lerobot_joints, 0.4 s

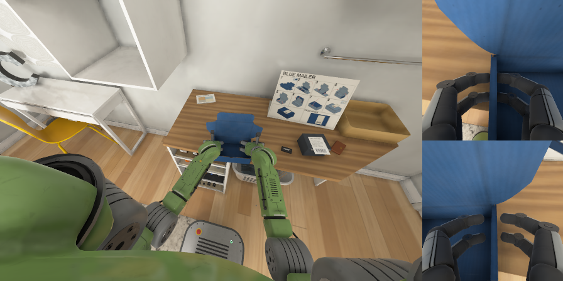R joints -13 -36 77 55 12 -55 111, 599 -114 57, 73 16 -67, 16 -99 -6, 24, tips 18 -20 130, 18 20 130, -18 21 130, -18 -20 130. L joints -16 -37 75 56 -1 -64 137, 571 93 32, 67 9 -74, 13 -99 0, 4, tips 19 11 130, 18 -10 130, -18 -10 130, -18 11 130. Torso joints 707. Base. Camera 103 -32 729, 57 17 -80, 24 -97 -3
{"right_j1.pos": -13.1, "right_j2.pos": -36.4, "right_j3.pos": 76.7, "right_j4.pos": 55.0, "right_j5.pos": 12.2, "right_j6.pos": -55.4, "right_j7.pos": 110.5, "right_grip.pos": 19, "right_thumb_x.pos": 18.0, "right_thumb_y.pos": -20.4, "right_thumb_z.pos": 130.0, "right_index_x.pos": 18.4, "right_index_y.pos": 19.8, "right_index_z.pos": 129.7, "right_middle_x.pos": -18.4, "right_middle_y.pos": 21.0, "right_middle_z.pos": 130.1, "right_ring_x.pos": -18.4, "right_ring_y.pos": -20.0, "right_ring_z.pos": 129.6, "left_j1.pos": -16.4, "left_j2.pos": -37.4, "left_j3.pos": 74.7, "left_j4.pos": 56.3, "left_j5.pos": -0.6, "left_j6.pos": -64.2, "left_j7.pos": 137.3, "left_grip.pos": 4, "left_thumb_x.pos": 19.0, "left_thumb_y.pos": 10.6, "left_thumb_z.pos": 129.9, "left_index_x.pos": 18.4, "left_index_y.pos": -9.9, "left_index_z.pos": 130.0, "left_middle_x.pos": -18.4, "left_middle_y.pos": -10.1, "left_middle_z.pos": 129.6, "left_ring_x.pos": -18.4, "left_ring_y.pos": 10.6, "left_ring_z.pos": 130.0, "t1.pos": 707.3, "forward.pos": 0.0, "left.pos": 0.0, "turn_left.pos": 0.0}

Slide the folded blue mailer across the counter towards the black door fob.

{"right_j1.pos": -13.0, "right_j2.pos": -42.1, "right_j3.pos": 81.7, "right_j4.pos": 59.9, "right_j5.pos": 13.8, "right_j6.pos": -60.5, "right_j7.pos": 111.8, "right_grip.pos": 20, "right_thumb_x.pos": 18.0, "right_thumb_y.pos": -19.7, "right_thumb_z.pos": 129.5, "right_index_x.pos": 18.4, "right_index_y.pos": 20.7, "right_index_z.pos": 130.2, "right_middle_x.pos": -18.4, "right_middle_y.pos": 21.8, "right_middle_z.pos": 130.3, "right_ring_x.pos": -18.4, "right_ring_y.pos": -20.6, "right_ring_z.pos": 130.4, "left_j1.pos": -16.3, "left_j2.pos": -37.6, "left_j3.pos": 74.7, "left_j4.pos": 56.5, "left_j5.pos": -0.6, "left_j6.pos": -64.1, "left_j7.pos": 137.3, "left_grip.pos": 0, "left_thumb_x.pos": 18.8, "left_thumb_y.pos": -1.3, "left_thumb_z.pos": 121.8, "left_index_x.pos": 17.4, "left_index_y.pos": 9.3, "left_index_z.pos": 116.8, "left_middle_x.pos": -19.4, "left_middle_y.pos": 8.9, "left_middle_z.pos": 116.6, "left_ring_x.pos": -19.4, "left_ring_y.pos": -9.4, "left_ring_z.pos": 115.9, "t1.pos": 707.4, "forward.pos": -0.1, "left.pos": -0.1, "turn_left.pos": 0.0}
